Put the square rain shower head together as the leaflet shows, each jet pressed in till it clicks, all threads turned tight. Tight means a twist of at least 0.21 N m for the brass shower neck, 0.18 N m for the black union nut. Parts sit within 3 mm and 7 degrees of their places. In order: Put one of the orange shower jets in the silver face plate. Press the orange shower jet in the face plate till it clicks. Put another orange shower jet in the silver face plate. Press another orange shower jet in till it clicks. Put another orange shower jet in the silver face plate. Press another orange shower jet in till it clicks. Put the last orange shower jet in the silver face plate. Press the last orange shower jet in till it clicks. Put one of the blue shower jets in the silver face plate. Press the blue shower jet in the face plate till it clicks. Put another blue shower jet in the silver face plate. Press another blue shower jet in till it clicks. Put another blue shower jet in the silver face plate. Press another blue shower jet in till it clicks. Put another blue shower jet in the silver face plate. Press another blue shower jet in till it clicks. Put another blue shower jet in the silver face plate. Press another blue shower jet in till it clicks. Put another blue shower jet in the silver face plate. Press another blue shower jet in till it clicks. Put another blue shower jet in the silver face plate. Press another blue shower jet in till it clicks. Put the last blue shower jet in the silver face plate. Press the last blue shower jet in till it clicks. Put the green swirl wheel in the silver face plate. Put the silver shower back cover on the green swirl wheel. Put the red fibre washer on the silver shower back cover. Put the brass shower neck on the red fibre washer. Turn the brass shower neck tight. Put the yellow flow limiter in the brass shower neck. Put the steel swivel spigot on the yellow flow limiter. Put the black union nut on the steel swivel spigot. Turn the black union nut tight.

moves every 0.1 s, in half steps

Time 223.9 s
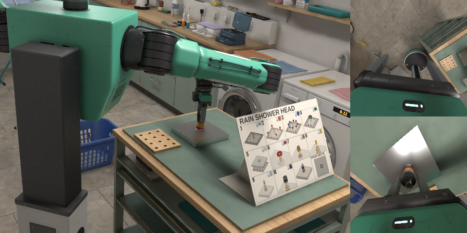C525 R541691663500600499528499404044e583612584 L398614711500600501597500474110e319571660

R501498496500388500500
R502498498500388500500
R502498498500390502500e500486508
R500498498500390502500
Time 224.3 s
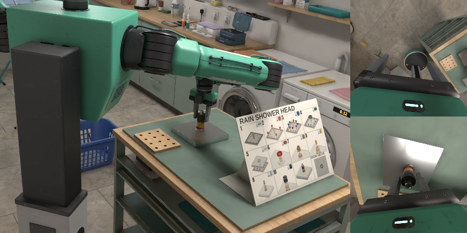C525 R542691663500600499589500455044e584610584 L398614711500600501597500474110e319571660

R502498498500388500500
R500498498500388500500
R500498498500390500500
R500498498500388500500e500488508
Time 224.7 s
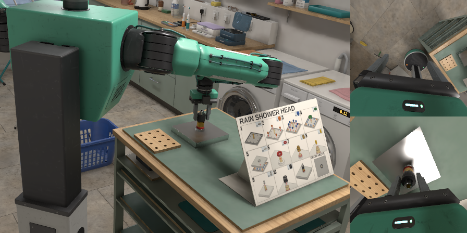C525 R542691663500600499594500534044e584608585 L398614711500600501597500474110e319571660

R500498498500388500500
R502498498500388500500
R500498498500390502500
R500498498500390502500
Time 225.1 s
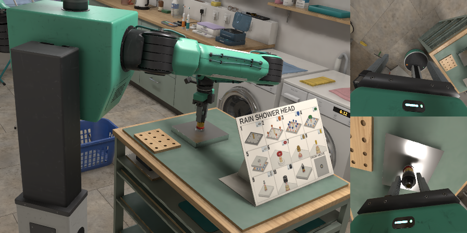C525 R542691663500600499540501592044e584606585 L398614711500600501597500474110e319571660

R500498500500388500500e496490511
R500498500500388500500
R500498500500388500500
R500498498500388500500
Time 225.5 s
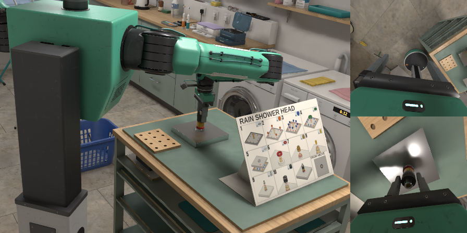C525 R542691663500600499460501592044e584604586 L398614711500600501597500474110e319571660

R498498498500388500500e496492511
R498498498500390500500
R498498498500390500500
R498498498500388500500
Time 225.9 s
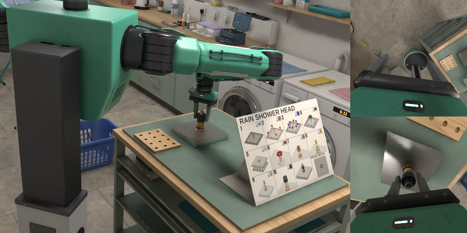C525 R542691663501600499406501534044e584603587 L398614711500600501597500474110e319571660

R498498498500388500500e496492511
R498498498500392500500
R498498498500426500500
R499498496500468500500
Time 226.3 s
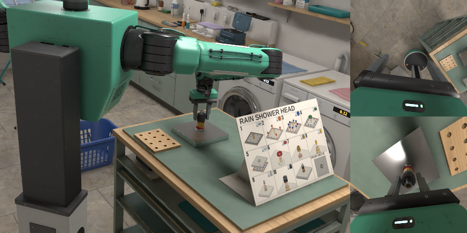C525 R541691663501600499404500472044e584601588 L398614711500600501597500474110e319571660

hold
R500498498500500500485
hold
hold
